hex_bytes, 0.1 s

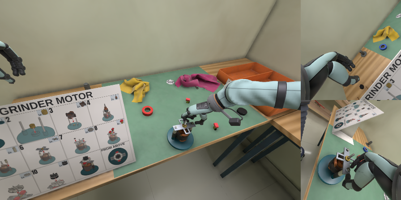R 175 416 307, -1 100 0, -96 -1 27, 11, tips 14 23 91, 14 56 92, 6 36 62. L -344 180 276, 0 100 0, 22 0 -98, 23, tips 13 -22 104, 20 -57 105, 5 -57 106. Base. Camera 507, 1 69 73, 100 -2 0

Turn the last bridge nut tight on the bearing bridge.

8028017D27F88048B8EA3800800800800800800800800800800800800800800800B81800800800800800800800800800800800800
